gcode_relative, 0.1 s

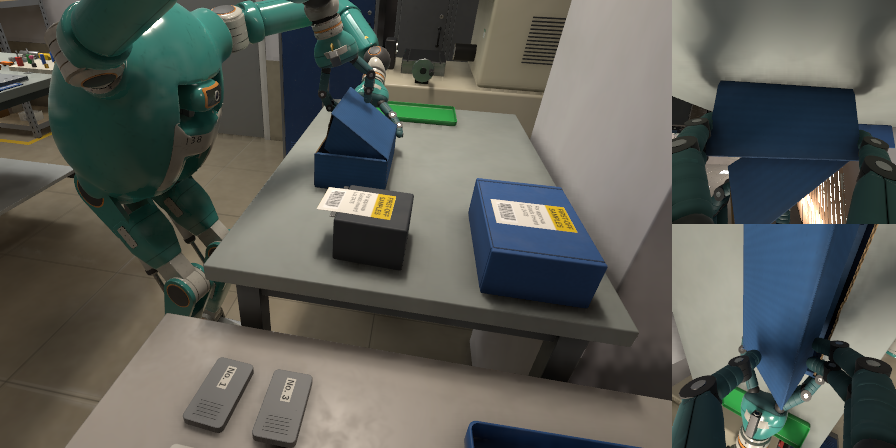R 519 39 987, 31 19 -93, -87 -35 -36, 52, tips 0 -34 145, 12 38 147, -12 33 147. L 538 96 904, 15 -83 -53, 98 18 0, 126, tips 0 83 140, 12 -77 144, -12 -81 141. Base. Camera 793 -833 1246, -27 80 -54, 94 34 3

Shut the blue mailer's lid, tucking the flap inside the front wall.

T1 G91 G1 X-0.1 Y-0.5 Z-1.1 A-0.3 B0.5 C0.2 S49.4
T1 M100 (index) 0.0 -2.1 0.1
